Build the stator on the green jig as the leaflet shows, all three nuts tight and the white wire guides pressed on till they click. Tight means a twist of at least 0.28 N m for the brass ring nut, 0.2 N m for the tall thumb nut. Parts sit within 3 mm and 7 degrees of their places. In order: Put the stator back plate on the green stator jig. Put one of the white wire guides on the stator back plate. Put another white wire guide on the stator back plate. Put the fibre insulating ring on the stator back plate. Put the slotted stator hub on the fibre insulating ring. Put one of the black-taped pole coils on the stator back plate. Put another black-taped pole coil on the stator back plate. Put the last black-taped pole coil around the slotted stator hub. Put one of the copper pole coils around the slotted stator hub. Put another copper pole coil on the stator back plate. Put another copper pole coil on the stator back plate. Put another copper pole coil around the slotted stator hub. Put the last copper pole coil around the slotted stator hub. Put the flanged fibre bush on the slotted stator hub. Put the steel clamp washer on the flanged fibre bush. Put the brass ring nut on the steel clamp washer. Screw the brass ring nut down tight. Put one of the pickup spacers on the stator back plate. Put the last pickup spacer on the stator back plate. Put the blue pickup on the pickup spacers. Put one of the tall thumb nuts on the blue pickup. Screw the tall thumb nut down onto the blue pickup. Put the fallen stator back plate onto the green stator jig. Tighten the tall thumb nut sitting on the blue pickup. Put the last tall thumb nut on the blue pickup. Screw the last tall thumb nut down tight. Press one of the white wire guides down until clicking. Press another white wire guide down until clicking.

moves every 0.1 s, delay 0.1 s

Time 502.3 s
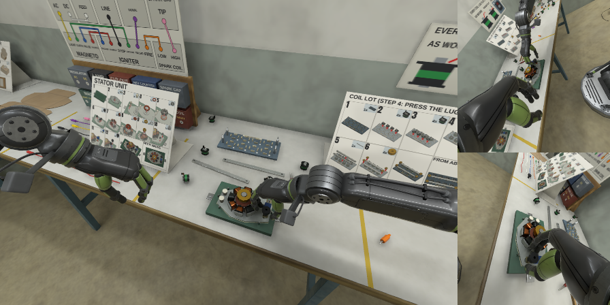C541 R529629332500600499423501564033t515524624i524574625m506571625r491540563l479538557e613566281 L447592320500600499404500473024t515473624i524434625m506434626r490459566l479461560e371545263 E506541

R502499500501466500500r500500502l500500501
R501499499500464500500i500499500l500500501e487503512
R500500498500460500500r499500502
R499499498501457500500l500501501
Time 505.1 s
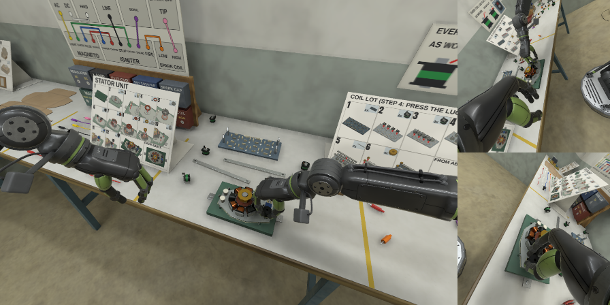C541 R529630332500600499416501554012t520530623i523553625m506561626r491540560l479539554e613562283 L447592320500600499404500474024t515473624i524434625m506434626r490459566l479461560e372545263 E506541

R506499499501541500500i499496499m499488495e494528497
R506499499500547500500t500504499r499501498l500501499
R506500499500551500500r499501499l500501499
R508501499500554499500m498485493
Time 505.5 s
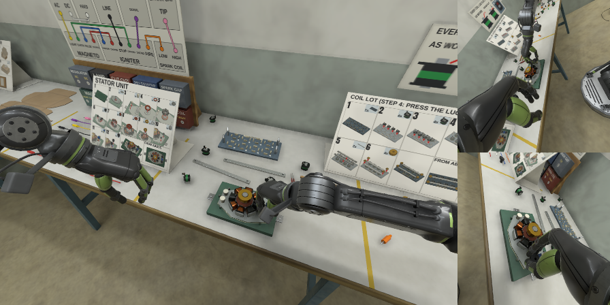C541 R528629332499600499462500593009t520534622i524552625m507565627r490541557l479541552e611575282 L448592320500600499404500474024t515473624i524434625m506434626r490459566l479461560e372545263 E506541

R510501498499549499500t500501500i500499500m498489496e467517519
R511501497499526498500t500499500i500502500m499498499
R512500497500501497500t500497501i501504501m499503501l500499501
R512500497500478497500t500495500i501506500m498505500r500499500
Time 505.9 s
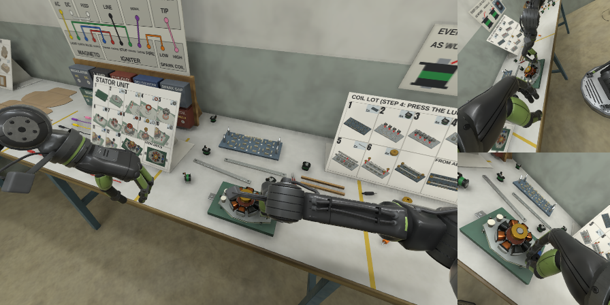C541 R528628333498600500520500598006t520536622i523550624m510564627r490542556l478541551e601581288 L448592320500600499404500473024t515473624i524434625m506434626r490459566l479461560e373545263 E506541

R511501499501463498500t500492501i501510501m498506500r500499501
R509501500501457498500t498492501i501515501m497506499r500499504l500500502e530481482
R507500501501457498500t496495501i500515500m497504498l501499505e523477487
R504500501501456499500t496497501i499514500m497500498r500500506
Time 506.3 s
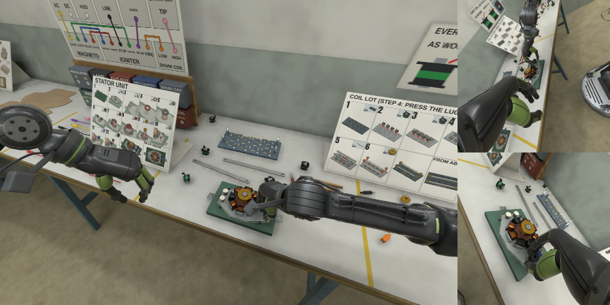C541 R529628332500600500472500596024t520528623i525561625m509572627r490541558l478540553e609576283 L448591320500600500404500474024t515473624i524434625m506434626r490459566l479461560e372545264 E506541

R500499500501457500500i498509500m497498499l500500503e509477498
R499497500501461501500i499501500m499498500r500500504l500500502
R500497500501464501500t499499500i500496500m500498500l500500502
R501498500501465500500r500500502
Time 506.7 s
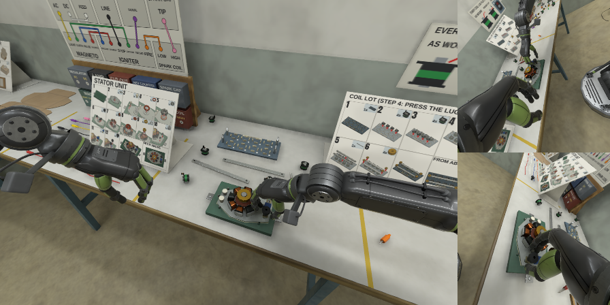C541 R529629332501600499420501560033t516525624i523574625m505571625r490540564l478540558e613566281 L447592320500600499404500473024t515473624i524434625m506434626r490459566l479461560e371545263 E506541

R501499499501465500500
R501499499501466500500t500504500i500496500m501496500l501500501
R500500498500471501500t500504500
R500502498500479501500i500496500m500496500
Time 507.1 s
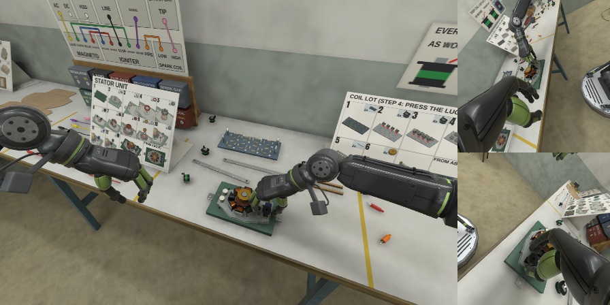C541 R529629332501600500401500511029t515525624i524569625m506569625r490540566l478539559e610567285 L447592320500600499404500474024t515473624i524434625m506434626r490459566l479461560e371545263 E506541

R500502499500491500500t500499500i500496500m500496500
R500500499500504500500i500496500m500496500
R501499499500520500500i500496500m500496500e510492493
R501499500500532500500i500496500m500496500
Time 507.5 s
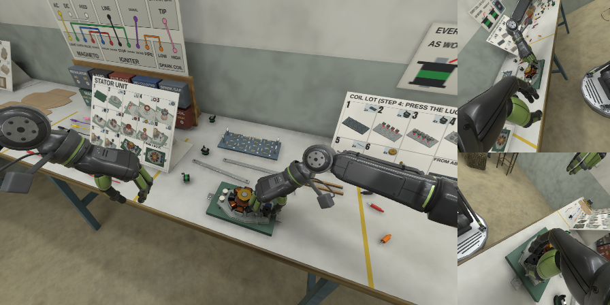C541 R529629332500600500400500496024t515525624i523564625m507564625r490540566l479539560e608569286 L447592320500600499404500474024t515473624i524434625m506434626r490459566l479461560e372545263 E506541

R501498499500523501500i500496500m500501500
R501499499501509501500i500496500
Ri500496500m500500499
R501499499500500500500i500496500
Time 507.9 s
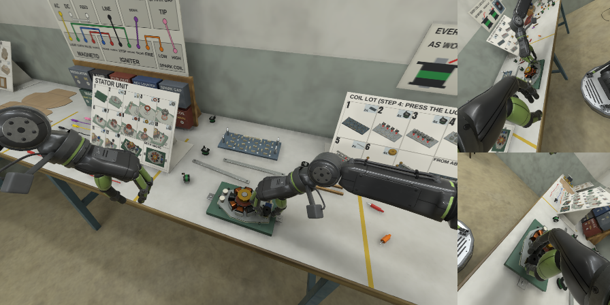C541 R529630332499600500404499527021t515525624i524559625m507565625r490540566l479539560e612566283 L447592320500600499404500474024t515473624i524434625m506434626r490459566l479461560e372545263 E506541

Ri500499500
Rt500502500
R502499499500499500500t500501500i500504500m500501500
R502499499500493499500t500499500i500509500m500504500
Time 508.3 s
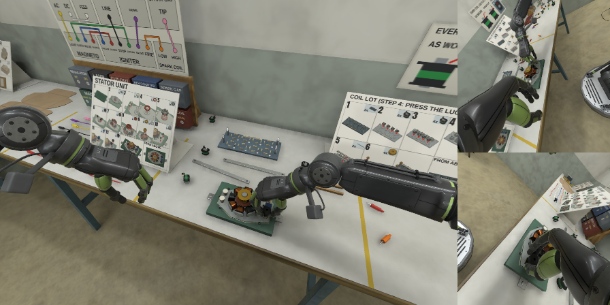C541 R529630332499600500404500527020t515526624i524558626m507565625r490540566l479539560e612566283 L447592320500600499404500474024t515473624i524434625m506434626r490459566l479461560e372545263 E506541

R501499499500479499500t500497500i500511500m500505500e491511506
R500500499500466500500
R500501498500459500500
R500499498501456500500
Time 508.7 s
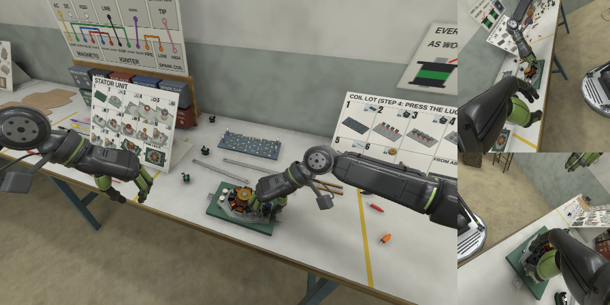C541 R529630332500600500400500490031t515524624i524569626m507570625r490540566l479539560e608569286 L447591320500600499404500474024t515473624i524434625m506434626r490459566l479461560e371545263 E506541

R500499499501469500500
R500499499500488500500
hold
Rt499501500
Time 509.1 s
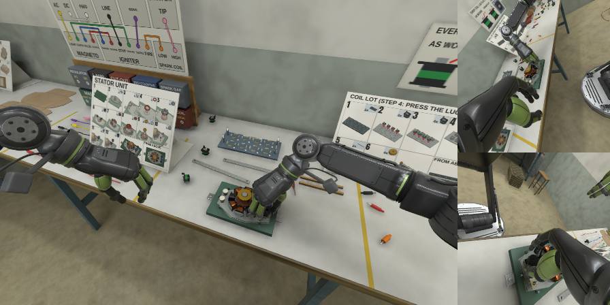C541 R529629332499600500411499455032t516523624i524570626m507570625r490540566l479539560e600571292 L447592320500600499404500474024t515473624i524434625m506434626r490459566l479461560e372545263 E506541

hold
hold
R499501503500501500500
R498502505500502500500i500494500m500495500
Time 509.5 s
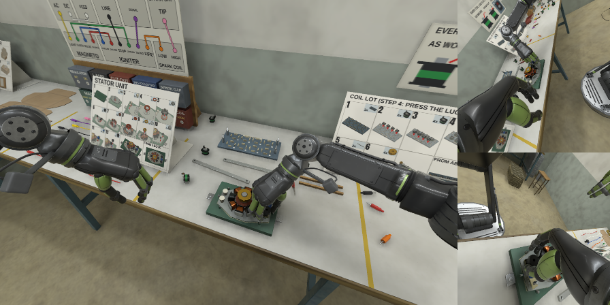C541 R529629332499600500410499456032t515523624i524570626m507570625r490540566l479539560e599571292 L447591320500600499404500474024t515473624i524434625m506434626r490459566l479461560e372545263 E506541

R498501503
Rt499500500i500494500m500495500
Ri500494500m500495500
Ri500494500m500495500
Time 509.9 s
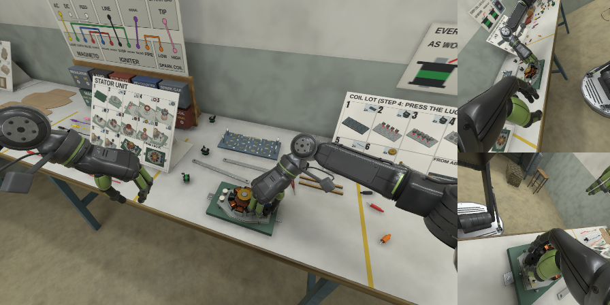C541 R528630334500600500410500457026t517523624i524563626m507565625r490540566l479539560e598572293 L447591320500600499404500474024t515473624i524434625m506434626r490459566l479461560e371545263 E506541

Ri500493500m500495500
Ri500493500m500495500
R501500500i499499499m500495500
R501500500500502500500m500494500
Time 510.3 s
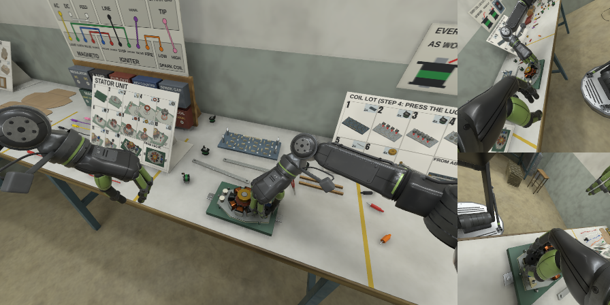C541 R528630334500600500410500457020t518522625i525557627m507558626r490540566l479539560e598572293 L447592320500600499404500474024t515473624i524434625m506434626r490459566l479461560e372545263 E506541

R501500500500508500500t497503500i499496499m499499500
R501500500500514500500t498514497i499489497m499494496r500500498l500500499
R501500500501518501500t500526492i497483494m499489493r500500497l500500497
R501499500501517501500t503534487i495481492m499485491r500500497
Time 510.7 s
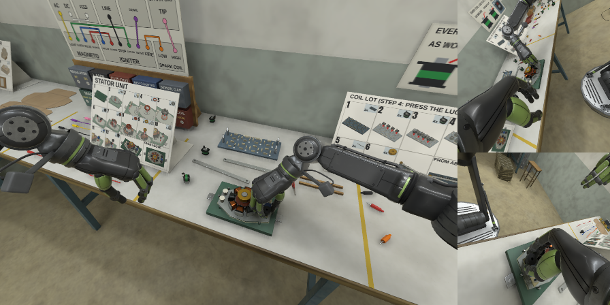C541 R528630334500600500404500471017t516524624i525556626m506556625r490540565l479540559e600572291 L447592320500600499404500474024t515473624i524434625m506434626r490459566l479461560e372545263 E506541

R501498499500510501500t503530490i496484493m499488493r500500497l501500497
Rt502521494i499486495m498492496r500500497
Rt501516495r500500497l501501498
R500496499m499496499r500500497l500500498
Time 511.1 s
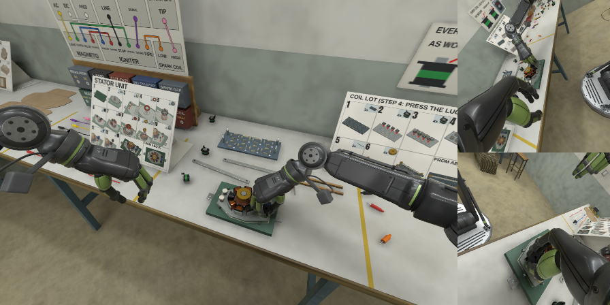C541 R528631333499600500401499484006t516530623i524553625m506551622r490540561l479540555e604572288 L447592320500600499404500474024t515473624i524434625m506434626r490459566l479461560e371545263 E506541

R500496499500501500500t502517495l500500498e500496501
R500496499500508500500r500501497l500500498e504493499
R500497499500515500500
R500497499500518500500i496488495l500501498
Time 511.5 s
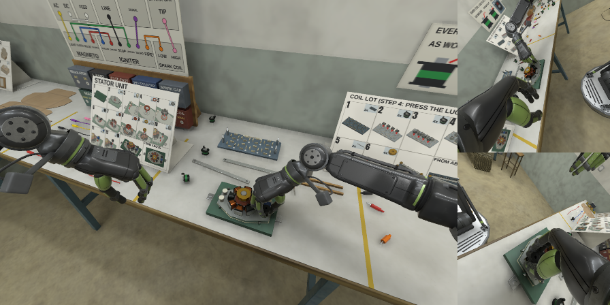C541 R528631333500600500400500492006t516530623i525552625m505551623r490541558l479540553e605571288 L447592320500600499404500474024t515473624i524434625m506434626r490459566l479461560e371545263 E506541

R500497499500517500500
R500497499501510500500r500501499l500501499
hold
hold
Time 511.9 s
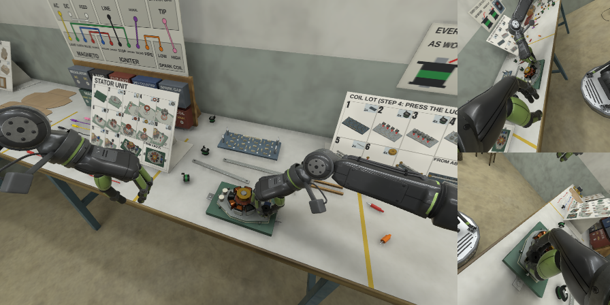C541 R528631334500600500401500512006t515530623i524552625m505551623r490542557l478541551e608570285 L447592320500600499404500474024t515473624i524434625m506434626r490459566l479461560e371546263 E506541

Rt504517494i496487494m500497498r499501499
hold
R500497499500504500500
R500497500500510500500
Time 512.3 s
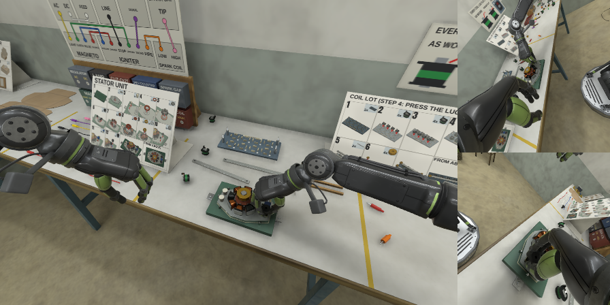C541 R528631334500600500401500513006t515531623i524552625m505551623r490543556l478541551e609570285 L447592320500600499404500474024t515473624i524434625m506434626r490459566l479461560e371545263 E506541

R500497500500510500500
R500497499500505501500
Rt505520493i496486493m500496498
Rt505518494i496486494m500497499
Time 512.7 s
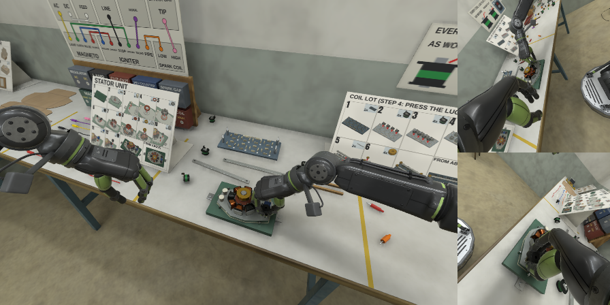C541 R528631334499600500403499523006t515531623i523552625m505551623r490543556l478541551e610569284 L447592320500600499404500474024t515473624i524434625m506434626r490459566l479461560e371545263 E506541

Rt505521493i497485493m500496498
Rt504519494i500485494m500498499
Rt502517495i502486494m501500500
Rt500516495
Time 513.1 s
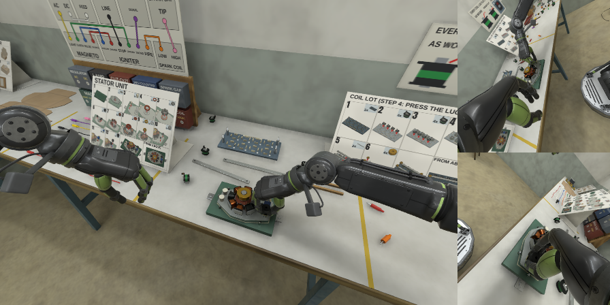C541 R528631334499600500403499523006t520531623i522553625m505550623r490543556l478541551e610569284 L447592320500600499404500474024t515473624i524434625m506434626r490459566l479461560e371545263 E506541

Rt499518494i496485493m500498499
Rt500517495i496487494m500499500
hold
hold
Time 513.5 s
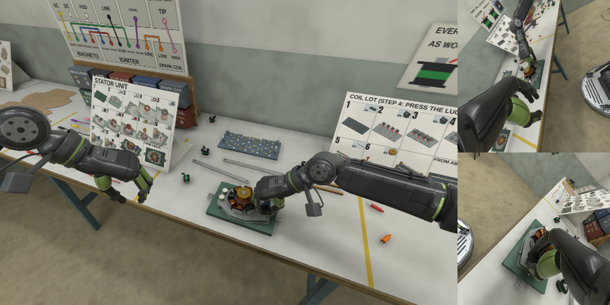C541 R528631334499600500403499523006t517530623i521553625m506551624r490543556l478541551e610569284 L447592320500600499404500474024t515473624i524434625m506434626r490459566l479461560e371545263 E506541

hold
R501496500500500499500t501515495i499488495
R501495500500503499500t501512496i500489495m500501500
R501495500500516500500t500510497i500490496m500502501
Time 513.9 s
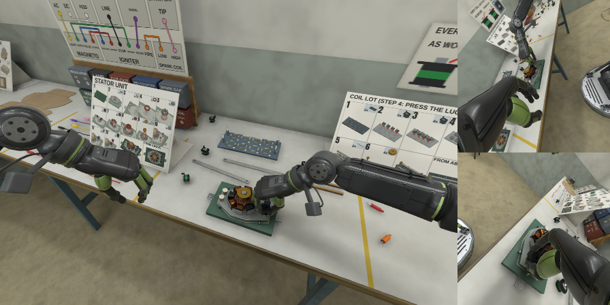C541 R528630334500600500403500524007t517530623i522552625m506552624r490543556l478541551e610569284 L447592320500600499404500474024t515473624i524434625m506434626r490459566l479461560e371545263 E506541

R501497499499528500500t500508498e507497494
R500497498499534500500e505513491
R500498498500538500500t503506499i497492497e501527490
R501498499500542500500t504507498m500499499
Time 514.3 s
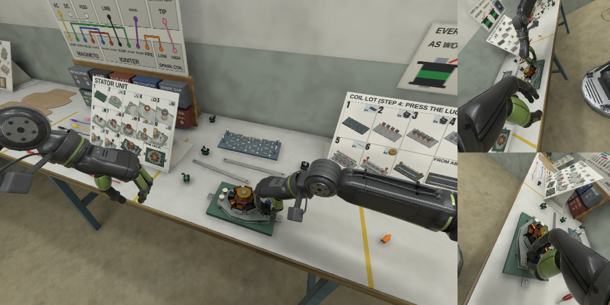C541 R528630334501600500421501562008t515530623i524551625m506554625r490543556l478541551e612570281 L447592320500600499404500474024t515473624i524434625m506434626r490459566l479461560e371545263 E506541

R502497500500546501500t503507498m500497499
R503497501500550501500t502504499i499495498m500499500
R504498501500553500500t501506499i499494499m499495499
R506500501499554499500t500506499
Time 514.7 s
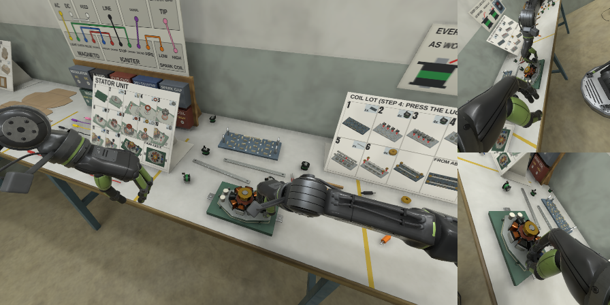C541 R528629334499600500480500598004t518533623i522547623m507558627r490543556l478541551e608581282 L447592320500600499404500474024t515473624i524434625m506434626r490459566l479461560e372545263 E506541

R508500500499538499500t500502500i500499500m499496499
R510499499500514498500t500498500i501504501m499499499
R511499498500488498500t500496500i501506501m499501499e513490496
R511499498500465498500t500494500i500507501m499503499e529480488
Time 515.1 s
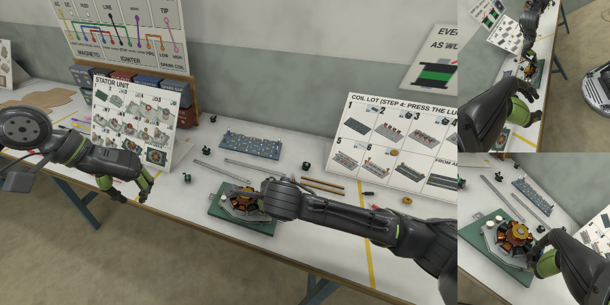C541 R527629334499600501518499598005t518534623i523548625m508559628r490543556l478541551e598587286 L448592320500600499404500474024t515473624i524434625m506434626r490459566l479461560e373545263 E506541

R509499499500453497500t499489501i500517500m499512498r500499502l500499501
R507498501501450498500t499493501i500515500m499515498r500499504l500499503
R504498502501453499500t498497501i501513500m498514498r501497505l501497504e521471493
R502499501501459500500m498509499r500499506l501499505e512461503
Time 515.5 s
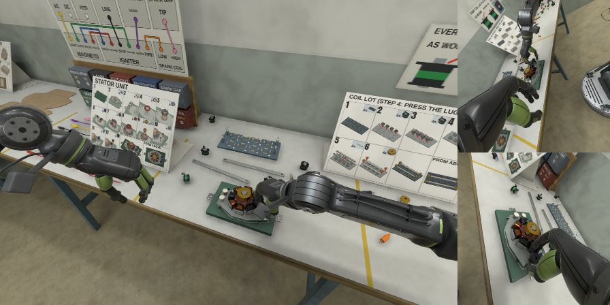C541 R528629334500600500451500587028t517524624i523565625m508570625r490541559l478540553e609579281 L447592320500600500404500474024t515473624i524434625m506434626r490459566l479461560e372545264 E506541

R500499500500463500500t499500501m498501500e506462507
R501499499500465500500i500501500m500496501r500501503l500500503e500471508
R501499499500466500500i500501500m500495501r500500502
R501499500501467500500r500500502l500500502
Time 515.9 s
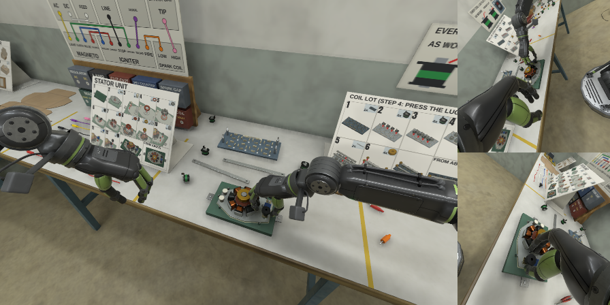C541 R528629334501600500412501548033t515523625i523569625m506573625r490541564l478539558e612565283 L447592320500600499404500473024t515473624i524434625m506434626r490459566l479461560e372546263 E506541

R501499500500464501500m500498500
R501499499500460501500
R500500498500457500500
R500500498500453499500e468507522
